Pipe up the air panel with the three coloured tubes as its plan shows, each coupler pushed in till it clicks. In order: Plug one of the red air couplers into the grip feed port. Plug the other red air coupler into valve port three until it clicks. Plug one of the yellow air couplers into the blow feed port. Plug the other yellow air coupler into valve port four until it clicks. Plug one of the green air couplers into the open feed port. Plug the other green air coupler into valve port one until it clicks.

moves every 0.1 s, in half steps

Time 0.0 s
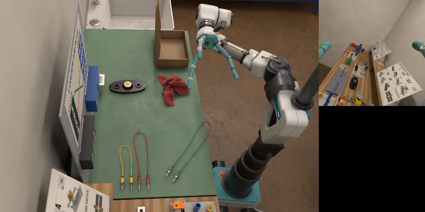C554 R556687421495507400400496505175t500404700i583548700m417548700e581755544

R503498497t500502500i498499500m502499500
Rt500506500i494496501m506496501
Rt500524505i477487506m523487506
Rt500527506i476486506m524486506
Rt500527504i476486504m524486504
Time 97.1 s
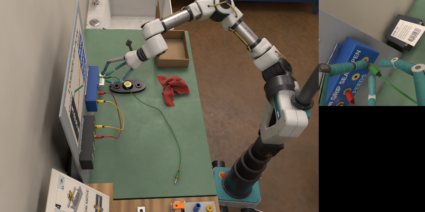C554 R460764482423564497564577503026t500482700i517510699m482510700e586703536

R536506498498496528500
R531506496497496524500e528496529
R520502496499498517500
R512500495
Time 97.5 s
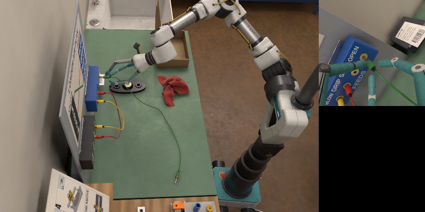C554 R464765481416553494553585503026t500482700i517510699m482510700e590702541

hold
hold
hold
hold
Ri489493499m512493499
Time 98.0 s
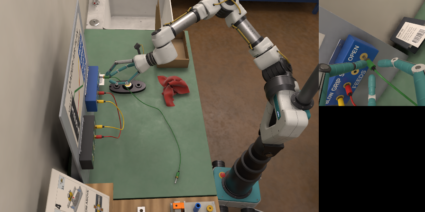C554 R464765481415553495553585504026t500482700i517510699m483510700e591701541

hold
Ri489493499m512493498
Ri492496499m507496498
Ri487494497m511493496
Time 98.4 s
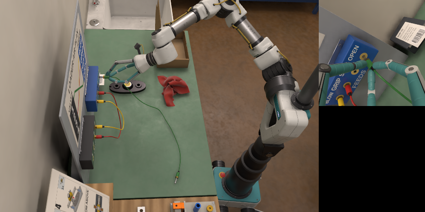C554 R464765481415553495553585504011t500482700i508503699m492504699e591701541

Ri485494496m515492495
Ri483494494m516494494
Ri480495492m519496493
Ri479497492m521497492
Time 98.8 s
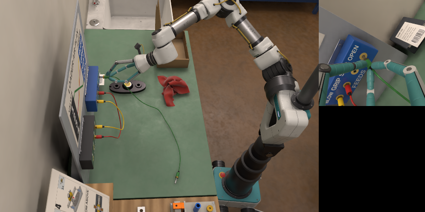C554 R464765481415553495553585503009t500482700i507501699m492501699e591701541

Ri478499492m523499492
hold
hold
hold
R489496496
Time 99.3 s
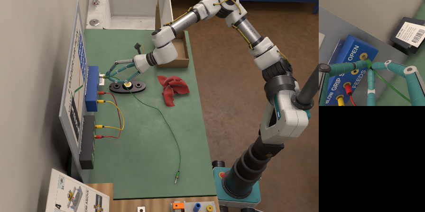C554 R464765481415553495553585503009t500482700i507503700m493503699e591701541

R478494496
R469494495
R463494495
R462492493
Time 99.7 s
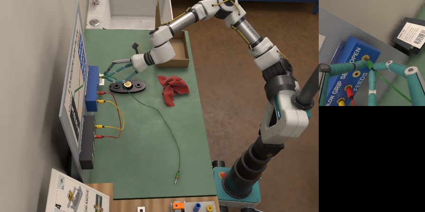C554 R462764481416553495553585503011t500482700i507506700m493506700e589702539

R458492494i483493494m518493493
R462496493
R476496494
R489498496i482493494m518493494
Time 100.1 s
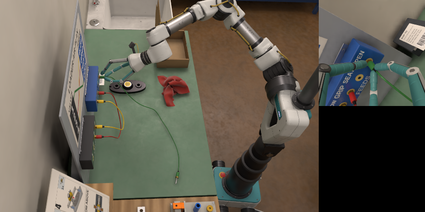C554 R458763481416554495554584503015t500482700i507509700m493509699e587703537

R497502497
R503504497
R509506498
R509504498
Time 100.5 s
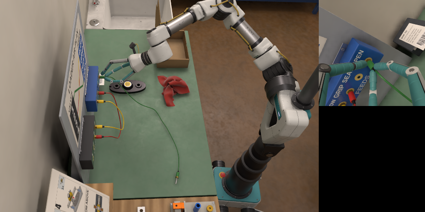C554 R459764481416553495553585503012t500482700i508506700m493506700e587703538

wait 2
Ri483496494m517496494
Ri485496495
Rm516496494
Ri509506500m490506500
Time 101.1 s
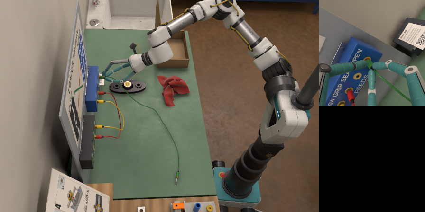C554 R459765481415553495553585503010t500482700i508504700m493504699e588703539

Rt500497500i513509500m486508500
Ri514509499m484509500
Ri506503500m493503500
Ri499499500m501499500
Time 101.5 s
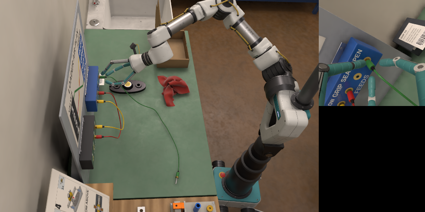C554 R459765481415553495553585503034t500479700i521512699m478512699e588703539

Rm504498500
hold
hold
R510490496e505496503
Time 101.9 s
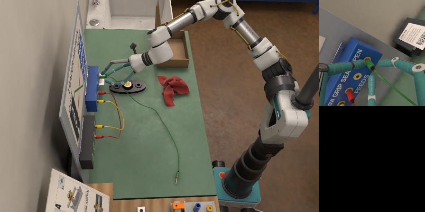C554 R459765481415553495553585504029t500479700i518511699m482510699e588703539

R523478499e516488510
R542468487500496500500e526484517
R561466470500490497500e534482523
R577478446502482496500e531486523
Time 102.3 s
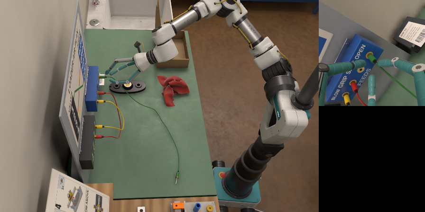C554 R466761479416553492553585505029t500479700i518511699m482510699e591700541

R587490423502474496500e528490520
R593502405502470496500e521496518
R594510398500466494500e517500517
R594520398502466493500e511502512
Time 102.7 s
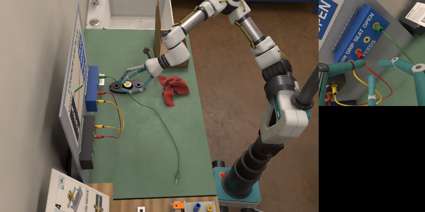C554 R480761464419555479553583514029t500479700i518510699m482510699e595698543

R596532403502464493500e506506510
R595544406502464493500e502512511
R595554411503462495500e498516510
R595562414503462495500e494518508
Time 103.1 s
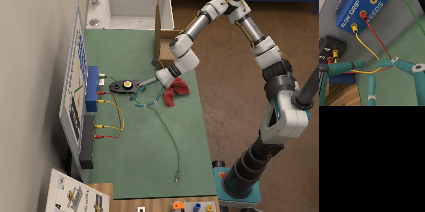C554 R495769448427558465552581526029t500479700i518510699m482510699e596699544

R595566417503462495500
R593568418503462495500
R593568418502462493500e480522496
R593568418503462495500e476520491
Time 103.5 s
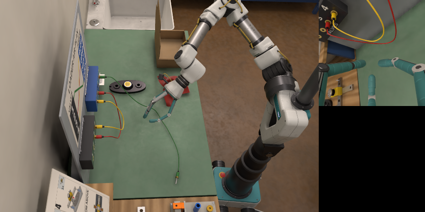C554 R510780435437561452548579538029t500479700i518510699m482510699e593702543

R595568417503464495500e471518483
R593568415503464495500e465520475
R593568415505464496500e461522471
R592568417505464496500e457522463
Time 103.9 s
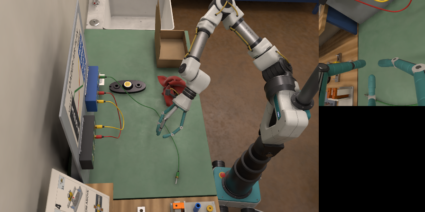C554 R526791421449564442541577548029t500479700i518510699m482510699e587704539

R592568417505462496500
R592568417505462496500
R592568417505464496500
R586574422505464496500e449530439
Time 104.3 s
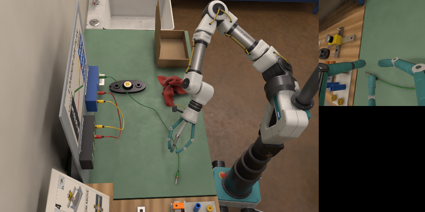C554 R541802408463566435532575558029t500479700i518510699m482510699e579709532

R572582434505464496500
R553584451506468498500
R530580471504474499500
R517560485503482500500
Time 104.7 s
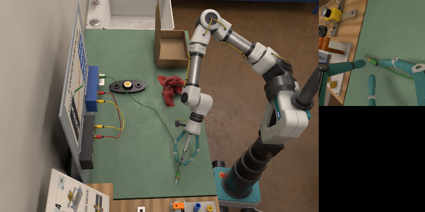C554 R549814400474568432524573564029t500479700i518510699m482510699e572713522

R506536495
hold
hold
hold
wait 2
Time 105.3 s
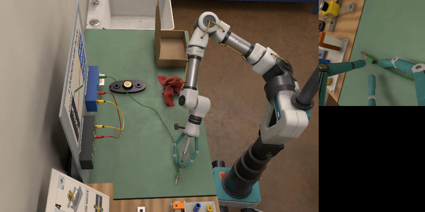C554 R550819400477569431521573565029t500479700i518510699m482510699e570715521

R497504484500496500500t500503500i498499500m502499500e495468461
R492508470500492497500t500504499i495497499m504497499e490450429
R486514457502488499500t500511496i487492495m513492495e487436394
R485518452502486499500t500502499i498499499m502499499
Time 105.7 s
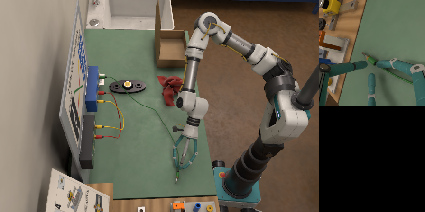C554 R549820396480569430519573566016t500485698i512507698m488507698e569710512

R486522459t500497502i503502502m497502502
R492526470500492500500
R496526480t500498501
R498524489
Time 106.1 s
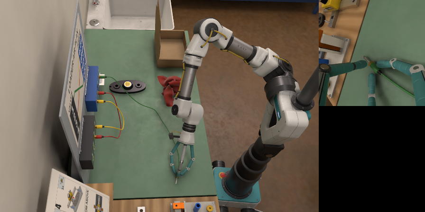C554 R547824391484569429516572567022t500482700i515509700m485509700e567706499

R501516492
hold
Rm499503501
Ri502505501m499504501
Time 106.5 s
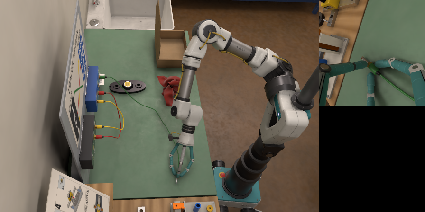C554 R546825390484569429516573567019t500483700i514505699m485506699e566708500

Rm499505501
Ri503506501m498506501
Ri486496498m515496498
hold
Ri488497498m511497498
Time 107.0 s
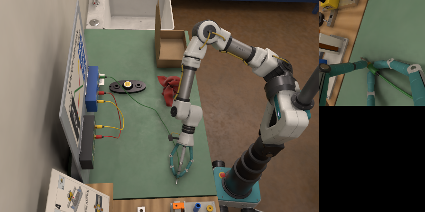C554 R546826390484569429516573567014t500483700i511503699m489503699e566709499

Ri490502498m509502498
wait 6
Ri483495494m518495494
Ri480496493
Ri478498492
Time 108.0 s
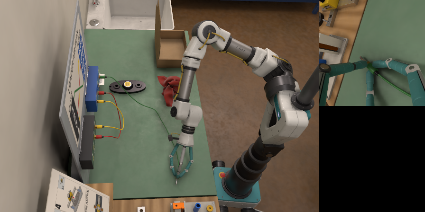C554 R546826390484569429516573567013t500483700i510501699m489501699e566709500

Ri476502492m518497494
Ri476502492
Ri476502492
hold
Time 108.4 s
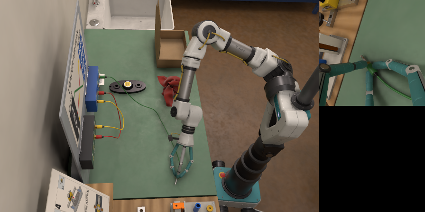C554 R546826390484569429516573567013t500483700i509503698m488501700e566709500

hold
hold
R504480499500504500500
R503458497500508500500
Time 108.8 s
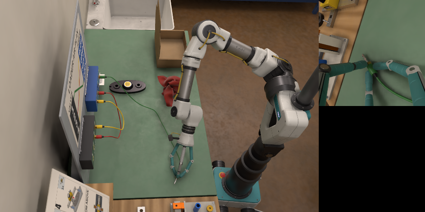C554 R546825390484569429516573567014t500483700i506507698m487499700e566709500

R499426496500514500500
R489404494501522502500
R477392489501530502500e527462537
R461390486500538500500i488491494m506508500e524470530
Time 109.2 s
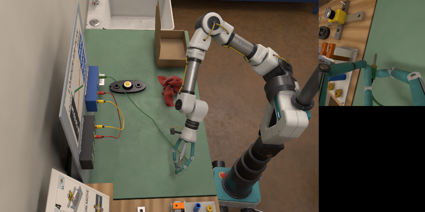C554 R543810389475569432524572565013t500482700i492511694m503495694e570704506

R449388481500544500500i490493496m502510502e522464510
R442390479502548499500i492501497m503503500e520458493
R438392478503550500500e520452477
R438396478501550502500e521448463
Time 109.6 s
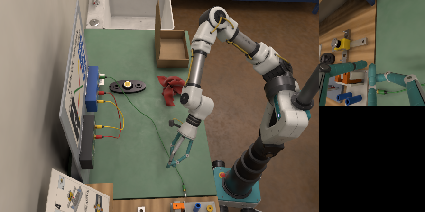C554 R533793387459570441540572557017t500482700i484513692m507497694e573697506

R438402478501550502500e520448453
R438406478500550500500e521450445
R436412476500550500500e520454438
R436420476500550500500
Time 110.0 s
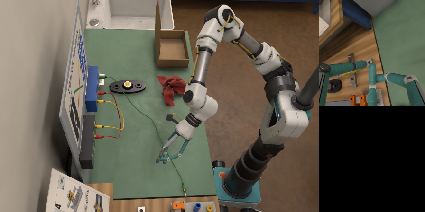C554 R521779385445570455555572544018t500482700i484513691m507497693e576689497

R434426476500550500500
R434430476500550500500
R429436477501550502500
R425442475501548502500
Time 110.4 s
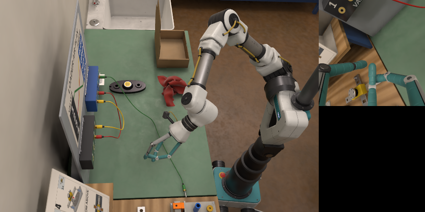C554 R509768383435570472565571527018t500482700i484513691m507497693e578685485

R414456477501544502500
R404468478500540500500e489522414
R400484484500532500500
R402496485500526500500
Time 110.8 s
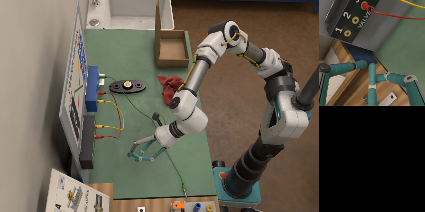C554 R494763381431571486569571513018t500482700i484513691m507497693e577687471

R407504488501522502500
R410508488501518502500
R420508491501514502500
R434508491500512503500
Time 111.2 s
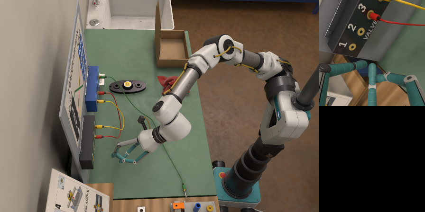C554 R479765380430571494571570507018t500482700i484513691m507497693e573696462

R456504496
hold
hold
R502498499500500500500
hold
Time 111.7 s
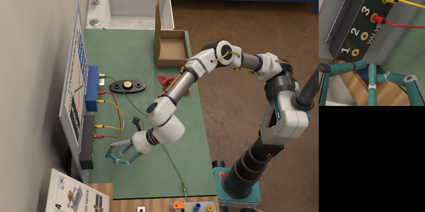C554 R475765380429570495570571505018t500482700i484513691m507497693e572699458

hold
hold
R516484500i529498508m478511506
R530474501t500497500i533500508m475513506
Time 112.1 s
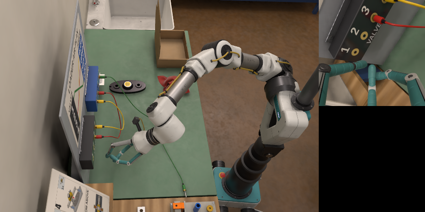C554 R475765380429571495571571505009t500482700i499512697m497501696e572699459

R554466504500490500500
R572472506500480500500i511499501
R581484511498468501500
R590498514498460501500
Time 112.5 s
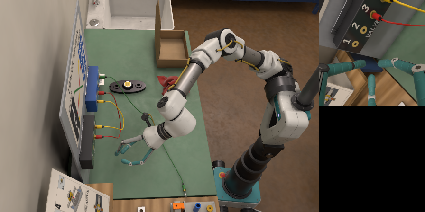C554 R486761380430570487569571512028t500479700i517510699m482510699e574692466

R590510514500454500500e507472603
R591520513500450500500
R587530511500450500500
R584542511500450500500
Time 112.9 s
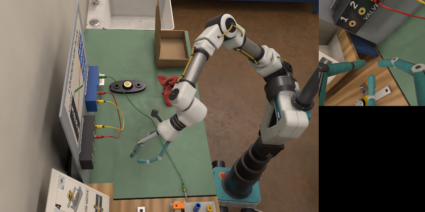C554 R500764381435569469563572530028t500479700i518510699m482510699e576688482

R579554511500450500500
R576560511500450500500
R575564509500450500500
R573566508500450500500
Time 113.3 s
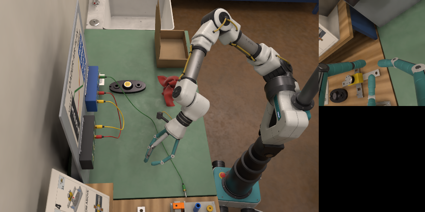C554 R513774382446569453552572546028t500479700i518510699m482510699e574693496

R573566508500450500500e481560572
R572568509500450500500e481568570
R572568509500450500500e481576570
R573568508499450498500e480588568
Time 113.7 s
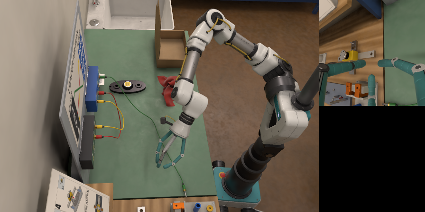C554 R523784383458569441539572557028t500479700i518510699m482510699e571702507

R572566506499450498500
R572568506499450498500
R572568506498450501500
R572570506498450501500
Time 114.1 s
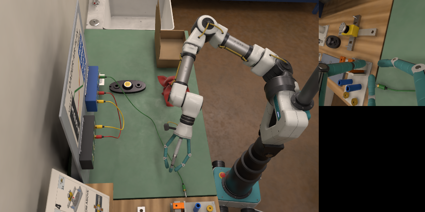C554 R537796384478569431521572566028t500479700i518510699m482510699e568718516

R572568506498450501500
R568570504497450500500
R558576502497452500500
R544582501497456500500
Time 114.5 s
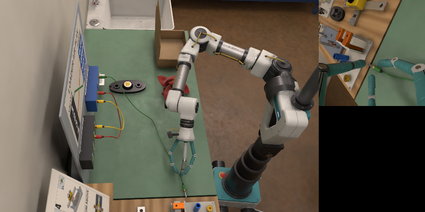C554 R549808385497569427502573569028t500479700i518510699m482510699e567738522

R527578500500464500500
R514568498500472500500
R507544496500482500500
hold
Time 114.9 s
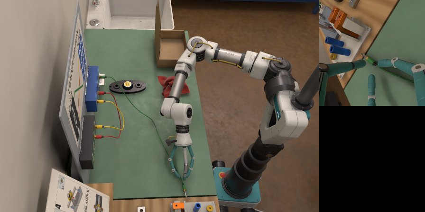C554 R552818385508568428492573568028t500479700i518510699m482510699e567754522

hold
hold
R502500499
hold
R502502490500498500500t500502499i498499499m502499499
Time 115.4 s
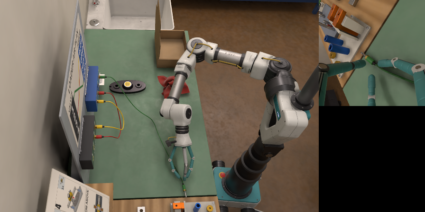C554 R552819385509568428492573568028t500479700i518510699m482510699e567755522

R504506478500496500500t500509497i489494496m511494496
R505510463500492500500t500502500i498499500m503499500
R506516452500490500500t500508498i490494497m510494497
R506520452t500497502i505503503m495503503
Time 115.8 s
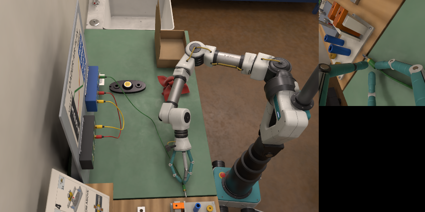C554 R552821379512568428489573567010t500487698i509505697m491505697e565757518

R507524462501494502500
R506526473
R505526482m498501500
R504520489e500512494
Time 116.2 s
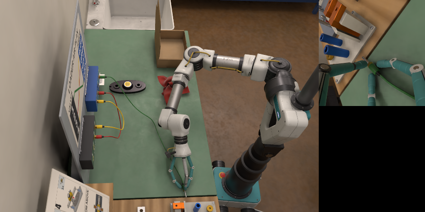C554 R553825375513569428487573567021t500483700i515508699m485508699e564760513

Re500506497
R503508497500500500500
Ri501504501m499504501
Ri501505501m499505502
